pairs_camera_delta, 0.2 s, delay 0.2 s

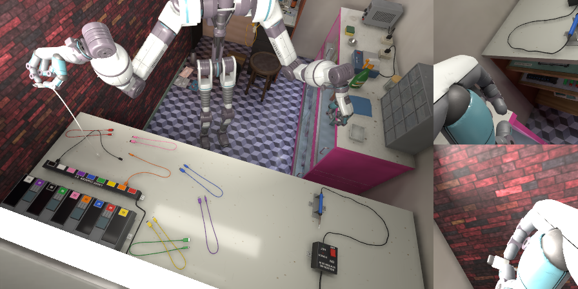R -586 -199 721, -48 86 21, -87 -49 5, 1, tips 24 43 134, 27 73 135, 9 56 79. L 625 -129 1152, -3 50 87, -54 -74 40, 2, tips 24 -42 133, 27 -75 135, 9 -54 93. Base. Camera 1102, 5 -50 -86

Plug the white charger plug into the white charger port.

R: position x=-1 y=+0 z=+0 rotation rx=-0.5 ry=-0.1 rz=+0.2 grip=-1 thumb thumb_x=+1 thumb_y=+13 thumb_z=-6 index index_x=+2 index_y=-11 index_z=-6 middle middle_x=+0 middle_y=+0 middle_z=+0 | L: position x=-1 y=-1 z=+1 rotation rx=+0.0 ry=-0.1 rz=+0.0 grip=+1 thumb thumb_x=+0 thumb_y=+0 thumb_z=+0 index index_x=-1 index_y=+0 index_z=-1 middle middle_x=+0 middle_y=+0 middle_z=+1 | base forward=+0 left=+0 turn_left=+0.0
